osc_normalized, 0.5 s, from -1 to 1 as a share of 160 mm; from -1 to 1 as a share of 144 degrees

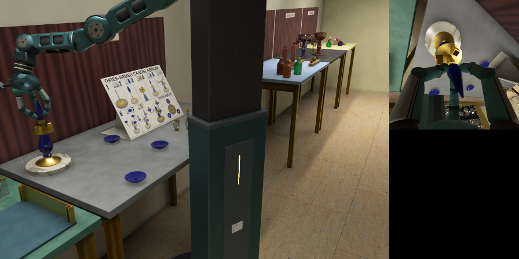R 428 444 225, 10 -24 -96, 36 -90 26, 25, tips 0 -21 153, 18 10 153, -18 10 153. Base. Camera -878 635 587, 78 -52 -35, -56 -83 -2

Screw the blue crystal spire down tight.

[0.007, 0.004, -0.002, 0.002, 0.002, -0.298, 0.86, 0.000, 0.000, 0.000, 0.000, 0.000, 0.000, 0.000, 0.000, 0.000, 0.000, 0.000, 0.000]
